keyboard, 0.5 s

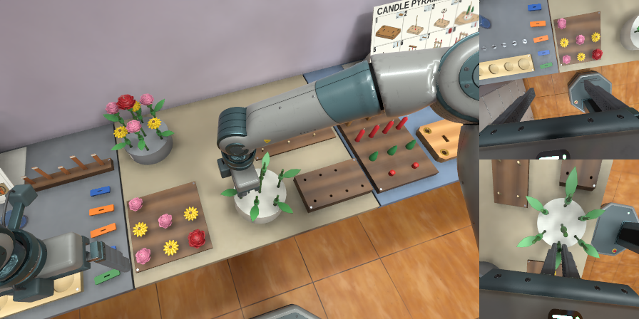R -13 672 284, 0 100 0, 31 0 -95, 13. L -295 548 61, 0 100 0, 96 0 29, 128. Base. Camera 793, -2 88 48, 100 2 0

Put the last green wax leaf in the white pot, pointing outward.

R> d1 f11 s1 x4
